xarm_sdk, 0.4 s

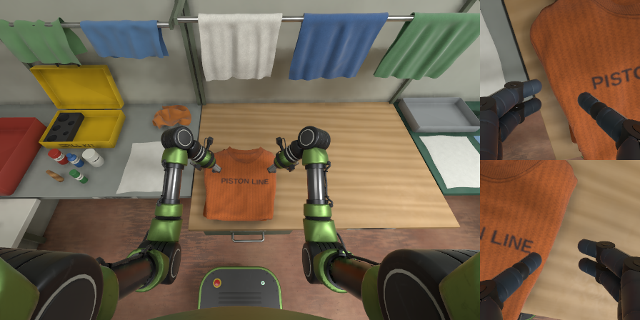R 530 -166 953, 24 -2 -97, 36 -92 11, 40, tips 0 -29 146, 12 28 147, -12 28 147. L 531 132 953, 24 2 -97, -36 -93 -11, 39, tips 0 29 146, 12 -28 146, -12 -28 147. Base. Head 0 58. Camera 103 0 1699, 53 0 -85, 0 -100 0
right.set_servo_cartesian([530.2, -165.5, 953.4, 173.6, -12.7, 22.9])
right.set_gripper_position(270)
right.move_thumb(0.0, -29.3, 145.6)
right.move_index(11.5, 27.9, 146.6)
right.move_middle(-11.5, 27.9, 146.5)
left.set_servo_cartesian([531.0, 131.6, 953.2, -173.5, -12.4, -22.6])
left.set_gripper_position(266)
left.move_thumb(0.0, 28.6, 146.0)
left.move_index(11.5, -28.1, 146.4)
left.move_middle(-11.5, -27.9, 146.6)
base.move(0.0, 0.0, 0.0)
head.move(0.0, 57.9)

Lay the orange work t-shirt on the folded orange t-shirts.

right.set_servo_cartesian([596.0, -171.2, 939.5, 178.6, -7.1, 8.2])
right.set_gripper_position(271)
right.move_thumb(0.0, -29.6, 145.5)
right.move_index(11.5, 29.0, 146.3)
right.move_middle(-11.5, 28.7, 146.3)
left.set_servo_cartesian([596.0, 121.0, 939.3, -178.3, -7.1, -8.2])
left.set_gripper_position(268)
left.move_thumb(0.0, 28.5, 146.0)
left.move_index(11.5, -28.7, 146.7)
left.move_middle(-11.5, -28.2, 146.7)
base.move(0.1, 0.0, 0.0)
